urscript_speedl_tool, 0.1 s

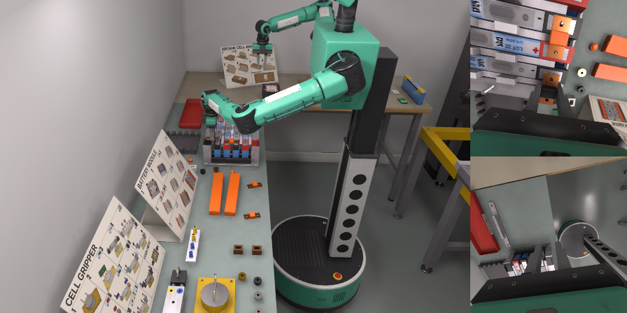R 161 706 2037, 1 100 0, 100 -1 -3, 26. L -102 915 1577, 1 100 0, -3 0 -100, 30. Base. Camera 1056, 1 55 84, 100 -1 0

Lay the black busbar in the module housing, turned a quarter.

speedl(in_tool([0.000, 0.000, 0.000, 0.00, 0.00, 0.00]), a=5) # right
rq_move(195) # right
speedl(in_tool([-0.005, 0.000, 0.027, 0.00, 0.00, 0.00]), a=5) # left
rq_move(215) # left
set_base([0.000, 0.000, 0.00])
